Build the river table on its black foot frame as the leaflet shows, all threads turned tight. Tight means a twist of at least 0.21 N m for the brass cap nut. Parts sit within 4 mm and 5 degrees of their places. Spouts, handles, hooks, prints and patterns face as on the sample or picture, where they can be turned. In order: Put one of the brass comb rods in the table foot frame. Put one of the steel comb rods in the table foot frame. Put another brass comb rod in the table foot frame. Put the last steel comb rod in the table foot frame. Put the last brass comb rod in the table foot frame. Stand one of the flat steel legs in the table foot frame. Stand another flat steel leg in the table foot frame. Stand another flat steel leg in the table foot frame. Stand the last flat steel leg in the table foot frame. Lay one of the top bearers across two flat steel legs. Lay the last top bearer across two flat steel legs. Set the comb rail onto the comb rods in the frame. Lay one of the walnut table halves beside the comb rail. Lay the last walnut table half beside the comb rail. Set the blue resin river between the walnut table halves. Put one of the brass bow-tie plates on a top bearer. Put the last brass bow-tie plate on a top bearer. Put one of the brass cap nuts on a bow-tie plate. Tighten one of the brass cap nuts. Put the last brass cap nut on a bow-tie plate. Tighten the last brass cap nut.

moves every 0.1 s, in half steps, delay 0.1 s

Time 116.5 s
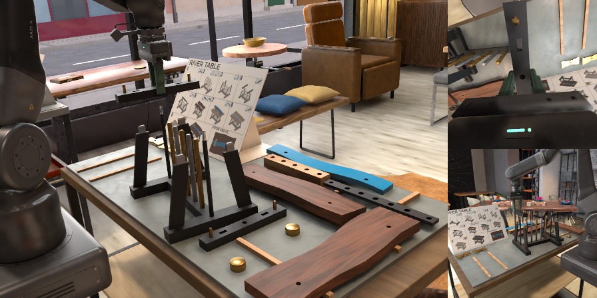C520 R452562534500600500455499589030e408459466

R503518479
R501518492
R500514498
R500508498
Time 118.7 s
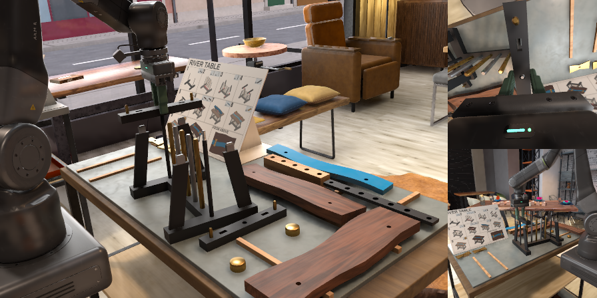C520 R453574532500600500454500589030e410460471

R500506498
R500506498
R500508498
R499508496
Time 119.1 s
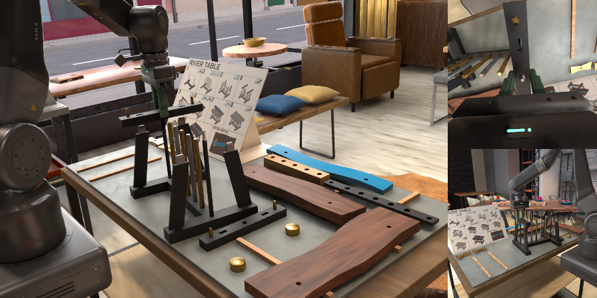C520 R453576532500600500454500589030e411461472

R499508496
R500506498
R500508498
R497510496498500500500
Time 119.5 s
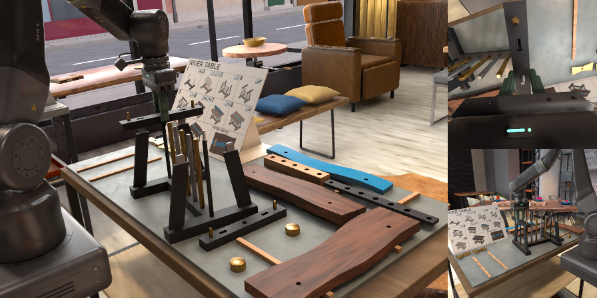C520 R453579532500600501454500589030e411461474

R497514496
R500516498
R500498498500500500500
hold
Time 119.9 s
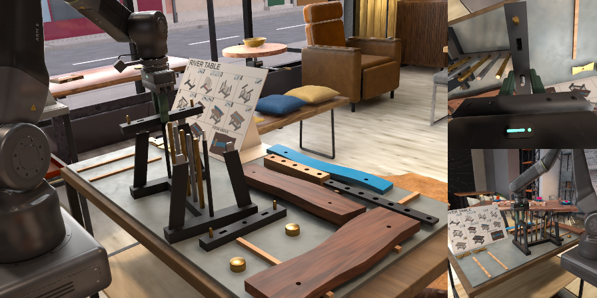C520 R453579532501600500454500589030e411461474

hold
hold
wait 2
R500494498498502502500
R500490498
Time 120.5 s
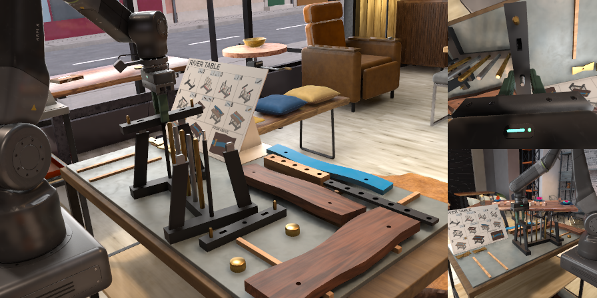C520 R453579532501600500455500589030e411461474

hold
hold
hold
hold
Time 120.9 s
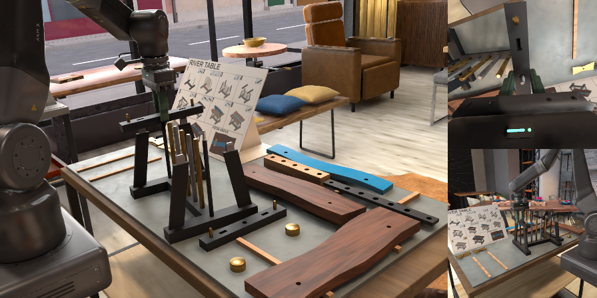C520 R453579532500600500455500589030e411461474

R498496498500498502500
R498498498497498507500
R500502498497498509500
R500506498499500504500
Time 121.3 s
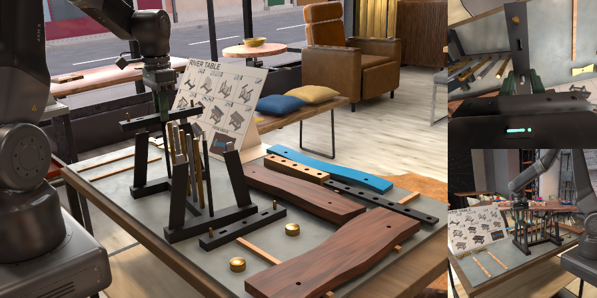C520 R453579532497600498454500589030e412462474

R499506496
R499508496
R500508498
R500508498
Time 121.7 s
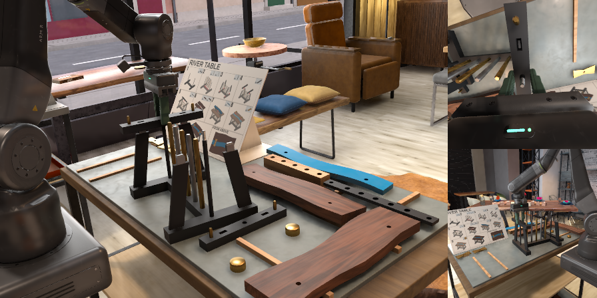C520 R453582532496600498454500589030e413463477

R500506498
R500504498
hold
hold
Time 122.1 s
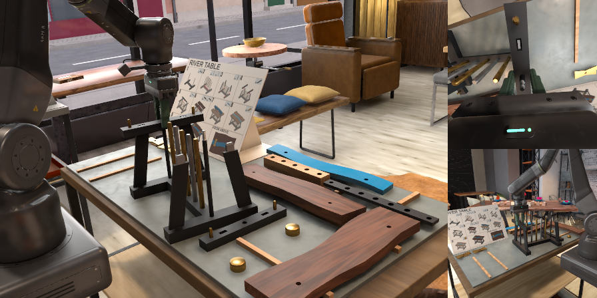C520 R453583532496600498454500589030e413463478

R500498498500500500510
hold
hold
hold
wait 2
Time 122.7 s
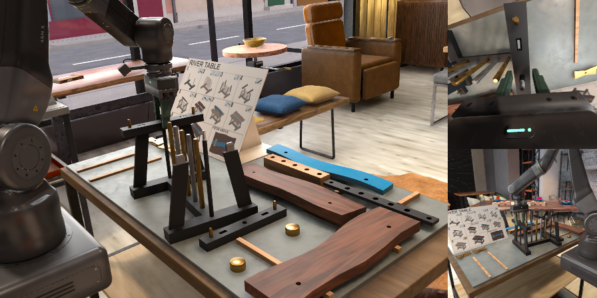C520 R453583532496600498454500589040e413463478

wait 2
R499482496
R499462496500500500504
R501436494
R505418491
R513406480502498500500
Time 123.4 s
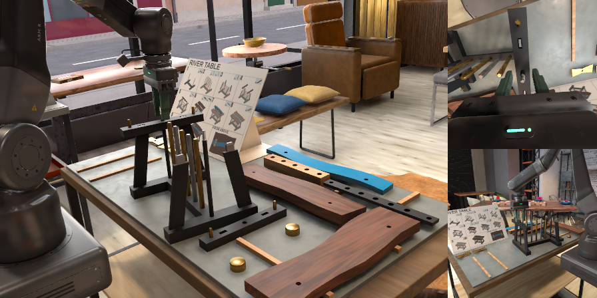C520 R453573532496600498454500589044e410460470

R523408464
R536424446504498501500
R550446431505496503500
R558472420504496501500
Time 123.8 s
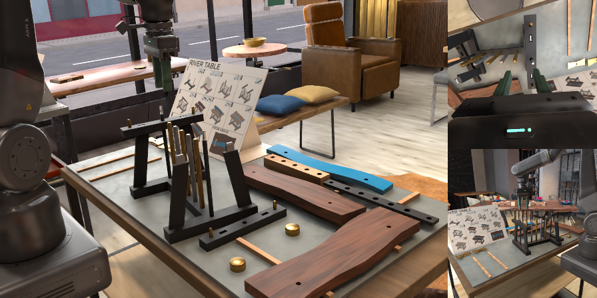C520 R460555523495600501453497588044e408456457

R562494415504496501500
R562512415504496501500
R562522415504496501500
R562530415504496501500
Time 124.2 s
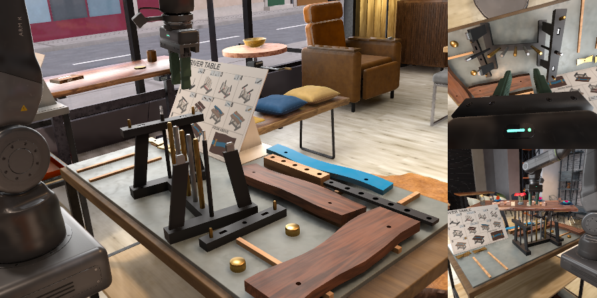C520 R471554507494600504451493587044e409456452

R560536418504496499500
R558540420504496499500
R558542420504496501500
R557546422
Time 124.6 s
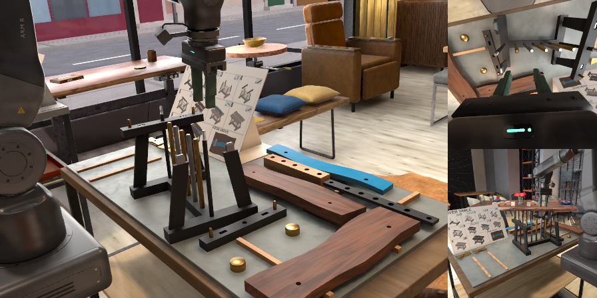C520 R486562486492599508448489584044e419457451

R555550425504498499500
R552558429504496499500
R546566434504496499500
R535576452504496499500
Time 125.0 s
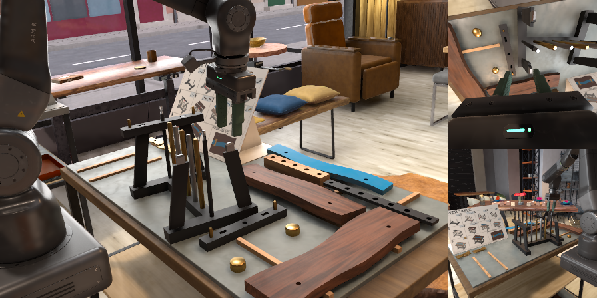C520 R499575470491599511446485583044e433461451

R522586470504496499500
R508596489502498500500
R496602501
R491602507500500500500
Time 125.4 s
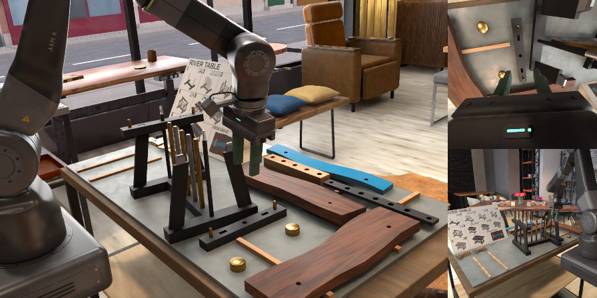C520 R503595464490599514444483581044e448469454

R490594512
R490574512
R491550509
R493530505
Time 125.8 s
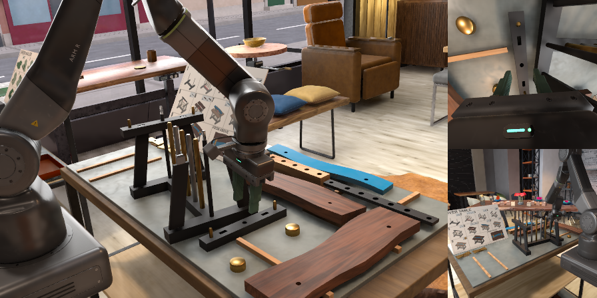C520 R501614467490598514444483581044e459477459

R494518501
R496508501
R498502500
hold
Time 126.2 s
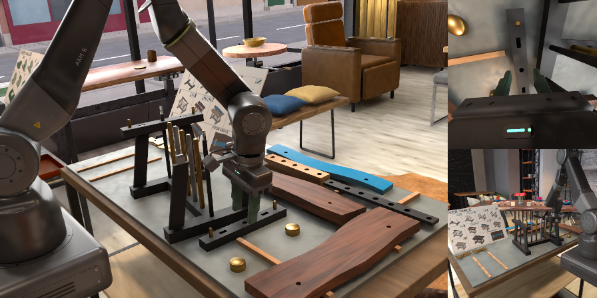C520 R500618467490599514444483581044e461478460

hold
R498510500
R498522502
R498528502
R498528500
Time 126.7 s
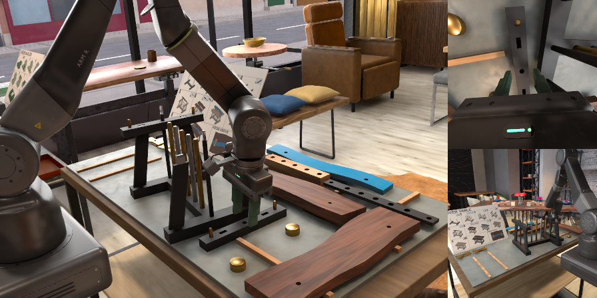C520 R501620467490599514444483581044e463480460

R498522498
R498512498
hold
R498500500
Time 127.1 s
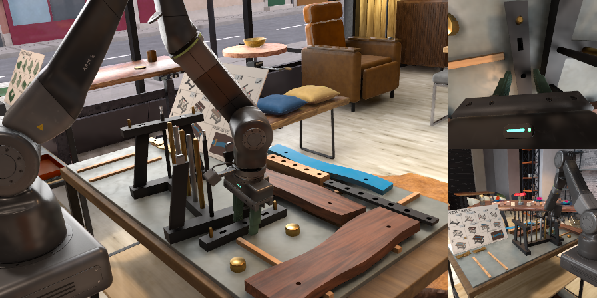C520 R501625467490599514444483581044e466483462

R498500500502500500460
R498500500502498500460
R500498500500498500460
R498498500500500500460
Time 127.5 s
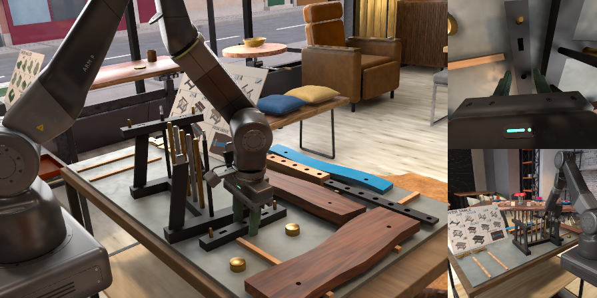C520 R501626467490598515443482581043e466484461

R498500500500502500490
R498502500500500500490
R498502500500500500490
R498502500500500500490
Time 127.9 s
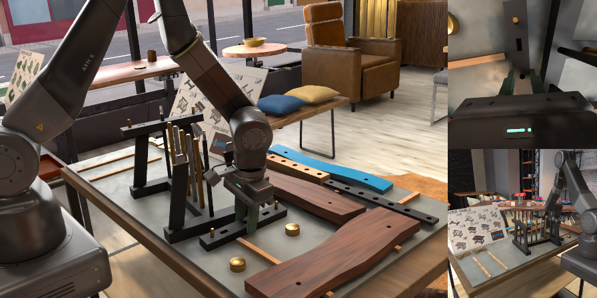C520 R501625467490599514444483581030e466483461

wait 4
R498486500
R500464498
R503434491
R506408487
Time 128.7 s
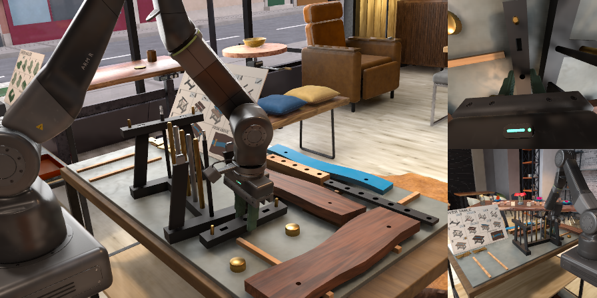C520 R501620467490598514444483581030e461479459

R508394489498502498500
R507390491496504499500
R503388493495506497500
R499388496493506495500
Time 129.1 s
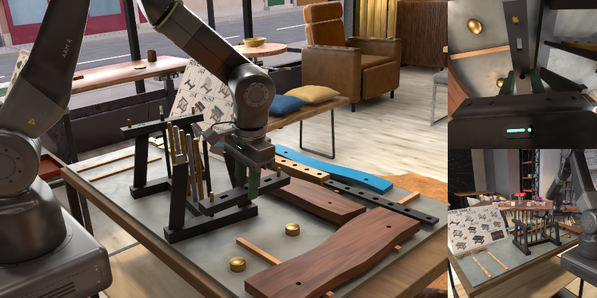C520 R503600464491599513445484582030e450470455

R488390502491506495500
R477394510491508495500
R463400520491508493500
R447410526493508493500
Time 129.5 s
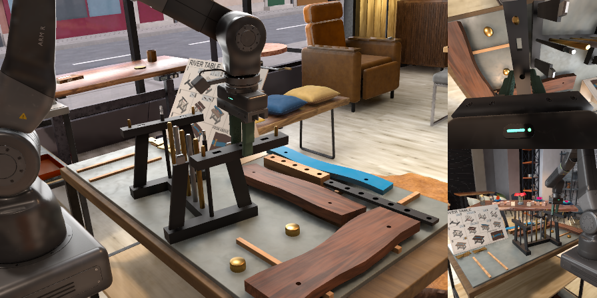C520 R500574465496600506450493586030e426459450

R438428530493506495500
R436448530493506497500
R445478527
R459506521498502498500
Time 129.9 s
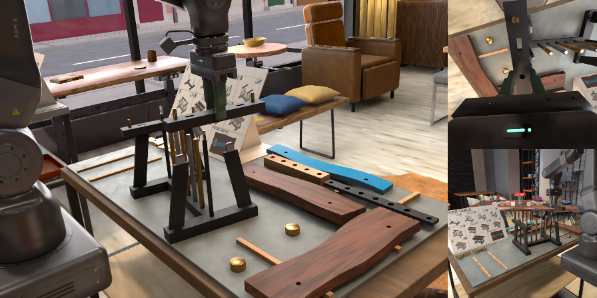C520 R488561471500600501454499589030e412456446

R478522512
R491526506
R498520500
R498510500
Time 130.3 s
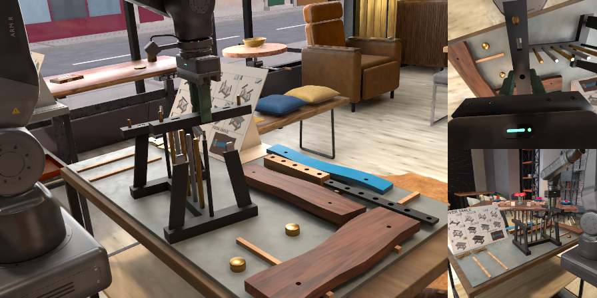C520 R483565474500600500454500589030e411455447

R498502500
hold
hold
hold
R500502498
